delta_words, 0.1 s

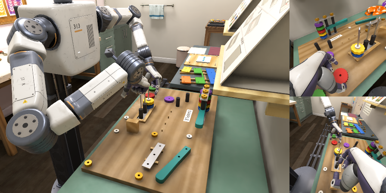R -65 385 757, -35 91 24, 57 0 82, 15, tips 17 26 106, 17 68 108, 6 44 74, -10 40 66, -21 39 59. L 25 510 1041, -25 91 -34, -81 0 59, 42, tips 14 -8 125, 15 -86 125, 6 -44 74, -10 -40 66, -21 -39 60. Base. Camera 567, 0 46 89, 100 1 0

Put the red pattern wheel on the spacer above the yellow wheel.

R left 17 up 2 near 34 cw 9 open 1t500499500i500500500m500500499r500501499l500500500 L right 0 tipaway 0 open 1t500500500i500500500m500500499l500500500 B500500500
